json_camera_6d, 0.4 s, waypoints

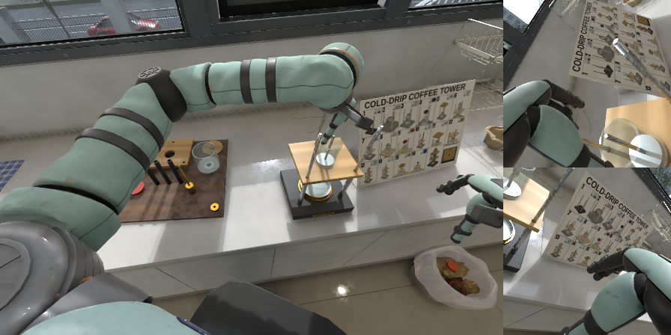R 354 78 344, 4 64 77, 38 -72 58, 81, tips 13 -10 103, 18 89 104, 3 90 105. L 206 -95 476, 6 57 82, -67 63 -39, 60, tips 12 10 103, 13 -89 104, 6 -37 62. Base. Head 22 45. Camera 1383, -4 -64 -77
{"right": {"position": [0.354, 0.078, 0.344], "rotation": [-0.926, -0.268, 0.266, 0.375, -0.725, 0.578], "gripper": 0.081, "thumb": [0.013, -0.010, 0.103], "index": [0.018, 0.089, 0.104], "middle": [0.003, 0.090, 0.105]}, "left": {"position": [0.206, -0.095, 0.476], "rotation": [0.740, 0.528, -0.416, -0.670, 0.631, -0.390], "gripper": 0.060, "thumb": [0.012, 0.010, 0.103], "index": [0.013, -0.089, 0.104], "middle": [0.006, -0.037, 0.062]}, "base": [0.000, 0.000, 0.000], "head": [0.386, 0.781]}

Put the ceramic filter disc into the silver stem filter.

{"right": {"position": [0.354, 0.078, 0.344], "rotation": [-0.926, -0.267, 0.267, 0.375, -0.725, 0.578], "gripper": 0.081, "thumb": [0.013, -0.010, 0.103], "index": [0.018, 0.089, 0.104], "middle": [0.003, 0.090, 0.105]}, "left": {"position": [0.130, -0.096, 0.480], "rotation": [0.790, 0.468, -0.397, -0.610, 0.665, -0.430], "gripper": 0.041, "thumb": [0.013, -0.004, 0.104], "index": [0.013, -0.077, 0.105], "middle": [0.006, -0.037, 0.061]}, "base": [0.000, 0.000, 0.000], "head": [0.385, 0.780]}
